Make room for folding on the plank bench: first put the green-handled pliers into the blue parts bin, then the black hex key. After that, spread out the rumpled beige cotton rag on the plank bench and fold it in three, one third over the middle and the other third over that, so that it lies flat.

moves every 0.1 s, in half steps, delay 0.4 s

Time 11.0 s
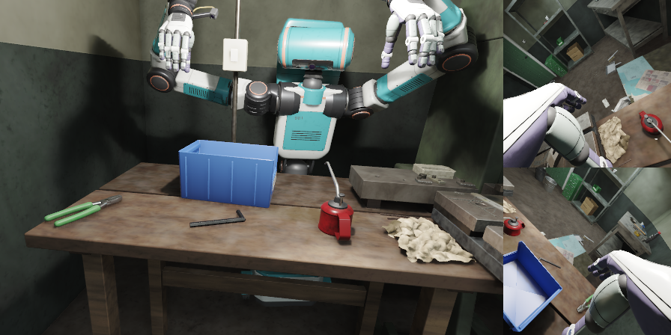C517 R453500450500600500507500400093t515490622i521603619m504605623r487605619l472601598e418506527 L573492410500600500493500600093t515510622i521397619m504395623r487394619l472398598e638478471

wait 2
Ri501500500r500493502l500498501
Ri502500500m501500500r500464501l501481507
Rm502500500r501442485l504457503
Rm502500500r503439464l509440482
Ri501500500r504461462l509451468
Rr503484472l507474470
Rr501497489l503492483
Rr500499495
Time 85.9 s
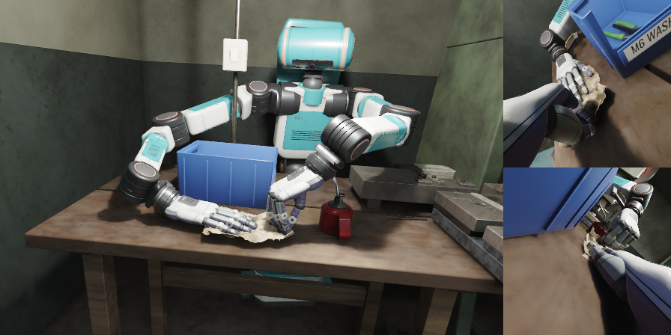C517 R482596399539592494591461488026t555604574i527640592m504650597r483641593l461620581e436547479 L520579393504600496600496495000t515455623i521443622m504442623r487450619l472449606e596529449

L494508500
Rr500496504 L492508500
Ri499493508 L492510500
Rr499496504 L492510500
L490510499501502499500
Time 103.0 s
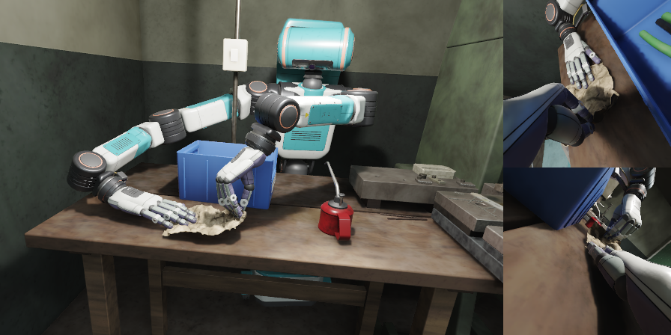C517 R449595404535593492591464480027t556604574i526640591m504651596r482642592l461620581e433545483 L494572395519597488597483516000t514453621i522444621m504445622r487449619l472446607e571520454

R524510501r501498502 L494502500
R524510498 L496504499499500501500
R523510499i500497503 L494506500499500501500
R521510501 L496508502500500503500
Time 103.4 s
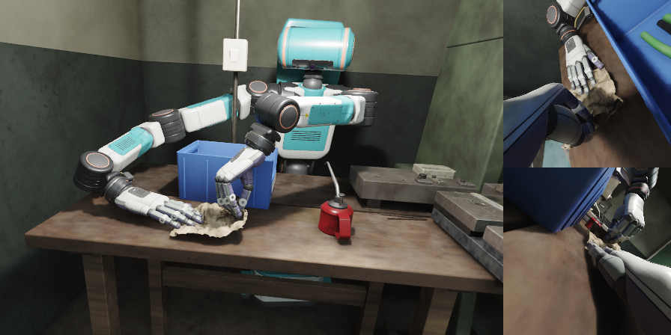C517 R453595403536593492591463480026t556604574i526640593m504650597r482641593l461620581e432545484 L493572395518598488597484516000t514453621i522444621m504444622r487449619l472446607e570520454

R520510499i500498503r500499502 L496510502500500503500
R517510499 L497512500
R516510501 L497510500499500501500
R511508502m500494506 L497508500
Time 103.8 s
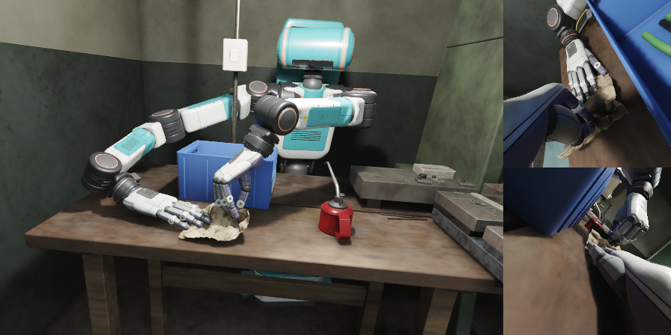C517 R458595403536593492591463480026t556604574i527640593m504650597r483641593l461620581e432545485 L492573395517598487598485516000t514453621i522444621m504444622r487449619l472446607e570521454

Ri500499501
hold
R501510501r500499501
hold
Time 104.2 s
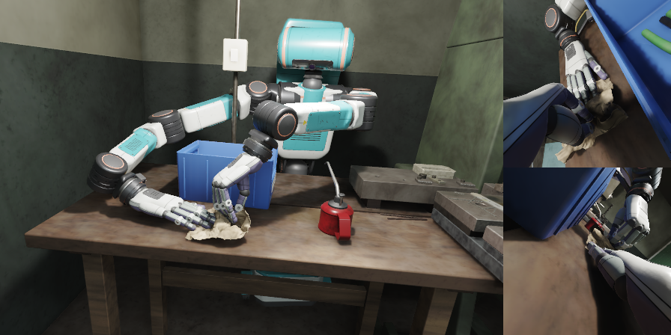C517 R461595403536593492591463480026t556604574i527640593m504650597r482641593l461620581e432545485 L491576395515598487598487516000t514453621i522444621m504444622r487449619l472446607e571523454

Ri500499500
Ri500499500
L500498500
Ri500498501
Ri500498502m500494507 L501498501
Ri500497503
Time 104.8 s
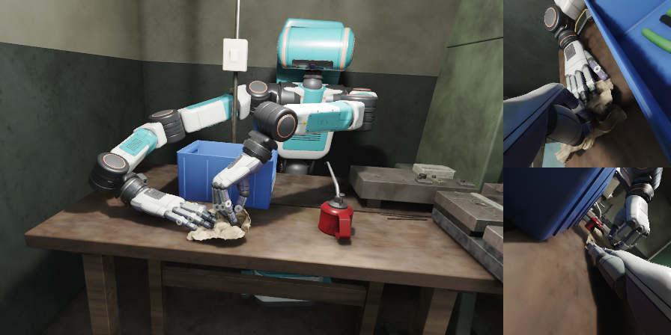C517 R461595403536593492591463480026t556604574i527640592m504650596r482641593l461620581e431545485 L491576395515598487598487516000t514453621i522444621m504444622r487449619l472446607e571523454

Ri500498502
hold
Rm501494507
Ri499498503
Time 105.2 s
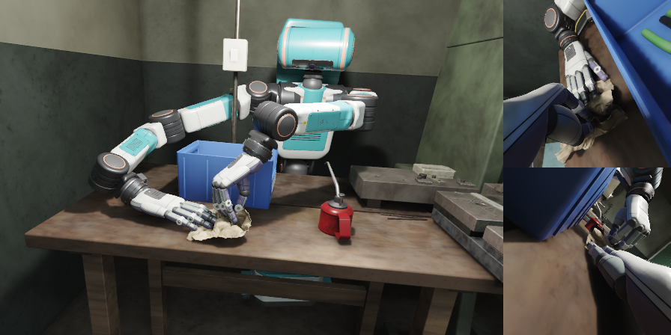C517 R461595403536593492591464480026t556604574i527640592m504650596r482642593l461620581e431545485 L492576395515598487598487516000t514453621i522444621m504444622r487449619l472446607e571523454

Rm500494508 L507496498
Rr500498501 L520492497503500500500
L535488495504500498500
Rm500495506 L545484493506500497500
Rr501499501 L544484494504498496500
Ri500499502r501498502 L538488495503498497500
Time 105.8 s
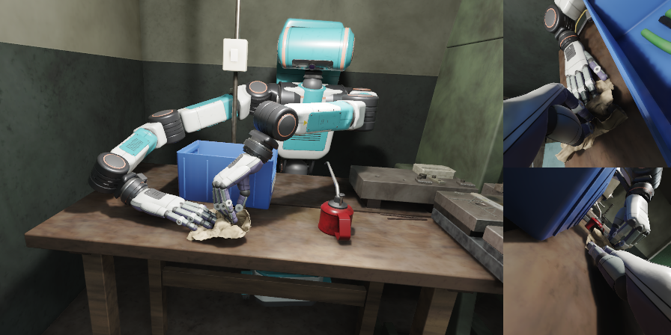C517 R461595403536593492591463480026t556604574i527640592m504650596r482641593l461620581e431545485 L492575395515598487598487516000t514453621i522444621m504444622r487449619l472446607e572523454

Rr501498503 L537490496503500497500
L535490495504500498500m500506497
Rm500495505 L530490498504500498500e523488496
Rr500500501 L525492499503500497500l500501500
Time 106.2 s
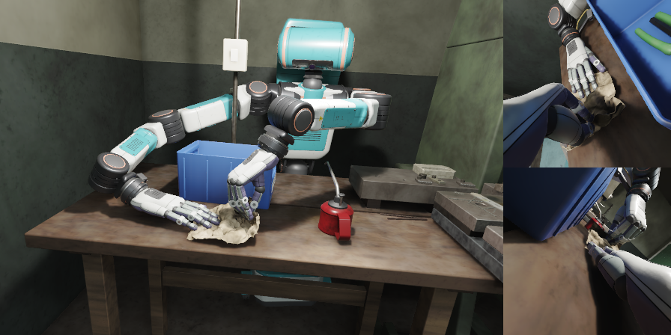C517 R461595403536593492591463480026t556604574i527639593m504650597r482640593l461620581e432545485 L501572394517598490598485516000t514453621i522444622m504444622r487449619l472446607e579521451

L518494498
Rm500494506
hold
Rr499499500
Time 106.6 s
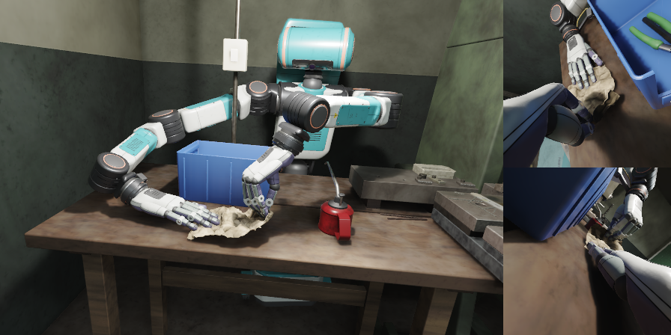C517 R461595403536593492591463480026t556604574i527640593m504650597r483641593l461620581e432545485 L508571394518598492597483516000t514453621i522444622m504444622r487449619l472446607e585520450

Rm501493507r499500500 L500500500
Rr499499501
Rr500499501
Rm500493508
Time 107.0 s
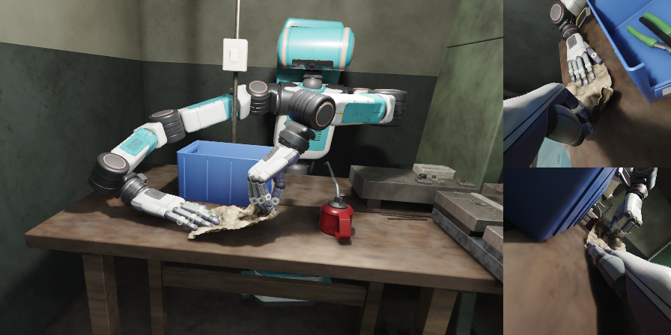C517 R461595403536593492591464480026t556604574i527640592m504650596r483642593l461620581e432545485 L511570393519598493597482515000t514453621i522444621m504445622r487449619l472447607e587519450

Rm500493509
hold
Ri500497502
hold
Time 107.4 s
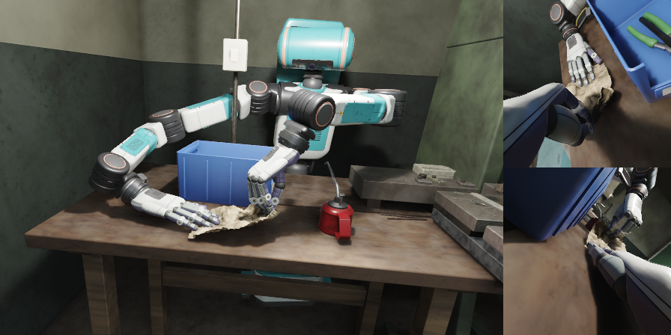C517 R461595403535593492591464480026t556604574i527640592m504650596r482642592l461620581e432545485 L511570393519598493597482516000t514453621i522444621m504444622r487449619l472447607e587519450

R500506503
R501496501
R504482501i500497504
R507464501i500498502m501494506 L497498500
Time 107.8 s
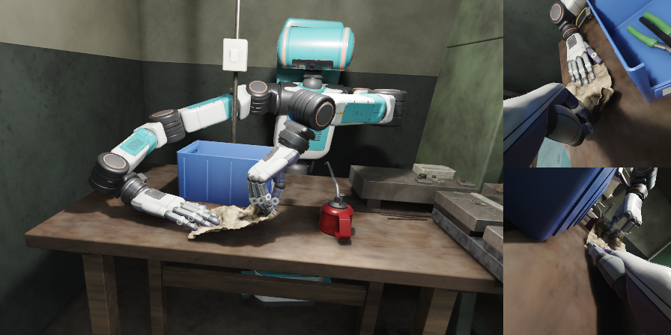C517 R461595403536593492591464480026t556604574i527640592m504650597r482641593l461620581e432545485 L511570393519598493597482516000t514453621i522444621m504444622r487449619l472447607e587519450

R517456499i500501500r500501500
R534464496500498503500m500503497e496482499 L497498503
R544480494502496504500i500502498m500506493e501486493 L496500502
R544496494i500502498
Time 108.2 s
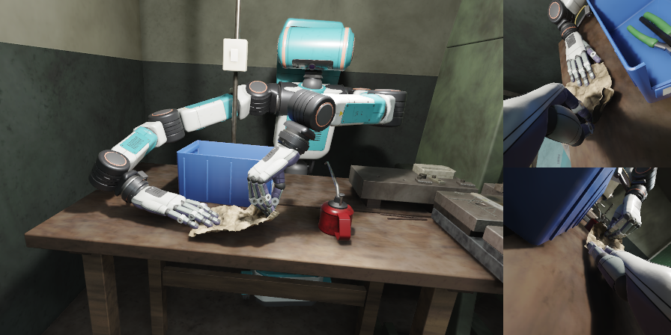C517 R462593403535594493591465480023t556604574i527637594m504646601r482641593l461620581e431544486 L511570393519598493597482516000t514453621i522444621m504444622r487449619l472447607e587519450

R537510496501496501500m500503496r500501499 L496498502
R521524498
R508530500500500500500
R501528501
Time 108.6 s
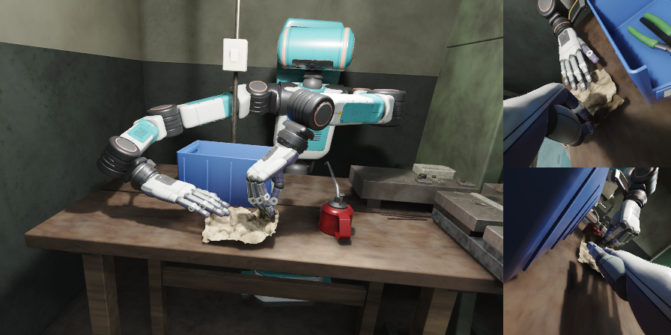C517 R468586402532594494593467481024t556604574i527638594m505646601r482642593l461620581e430541486 L510570393519598493597482516000t513453621i522444621m504445622r487449619l472447607e586519450

R500518500 L499498501
R500508500
hold
hold
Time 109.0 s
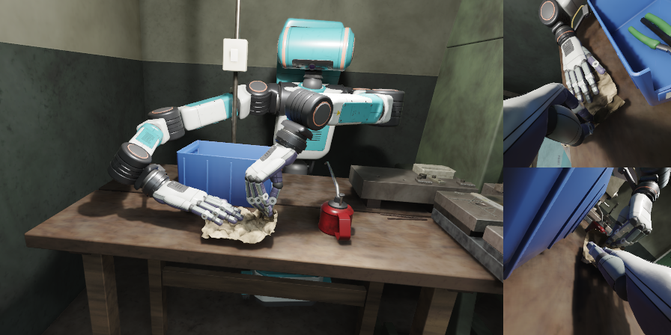C517 R473590401531595495593468482026t556604574i527640592m505649597r482642592l461620581e432543484 L509570393519598493597482516000t513453621i522444621m504444622r487449619l472447607e586519450

R501500501
R501504501 L500500500
R499510501
R499512501
R500514500
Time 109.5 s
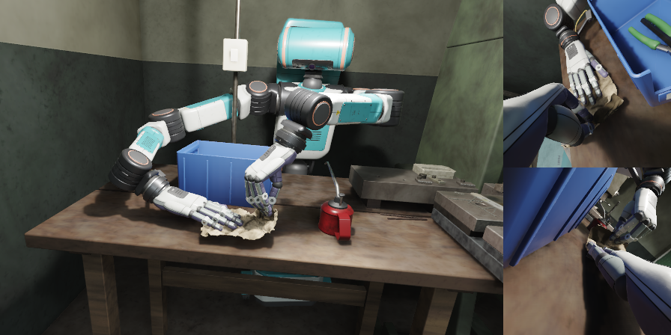C517 R473593401532595495593468482026t556604574i527640592m505649597r482642592l461620581e432544484 L509569394519598493597482516000t513453621i522444621m504444622r487449619l472447607e585519450

R501516501m499498503
R501516501i500498502m499497504
Rm499496506
Ri500496504m499495507r500498502
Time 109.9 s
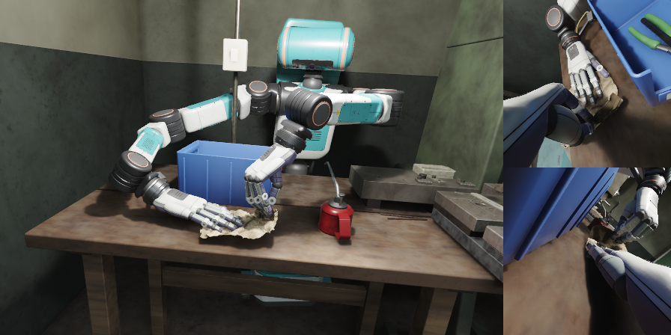C517 R473594401532595494593467482027t556604574i527641591m505651595r482643591l461620581e432545484 L509569393519598493597482516000t513453621i522444621m504444622r487449619l472447607e585519450

Ri500496505m499494507r500497503
Rt499500501m499494508r500496504
R499512501i500496506m499493508r500496505
R499516501m499493508r500496505
